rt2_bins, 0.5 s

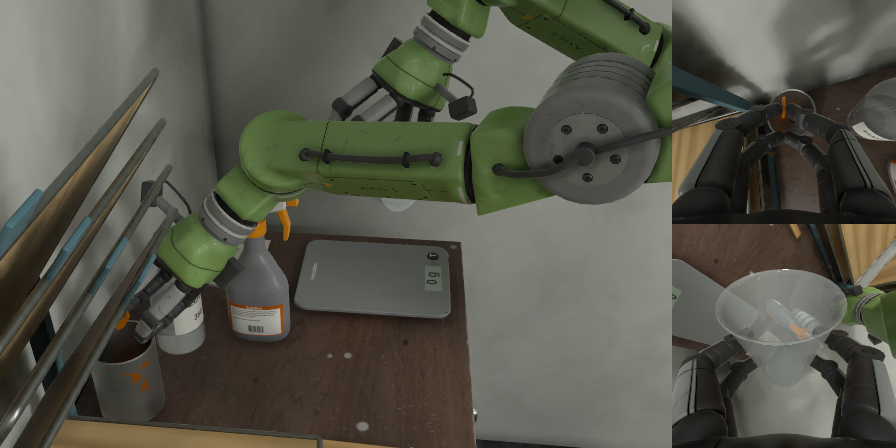R 517 -119 262, 51 16 -85, 59 65 48, 65, tips 18 -41 146, 18 40 147, -18 36 146, -18 -37 146. L 752 47 135, 64 19 -74, -16 -91 -37, 0, tips 18 7 146, 18 -9 146, -18 -7 146, -18 7 146. Camera 468 644 659, 9 -84 -54, -99 -10 0

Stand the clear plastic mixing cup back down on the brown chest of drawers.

0 128 128 128 128 128 128 153 128 128 128 128 128 128 128 128 128 128 128 128 128 128 128 128 128 128 245 128 131 129 130 123 129 128 125 129 128 131 129
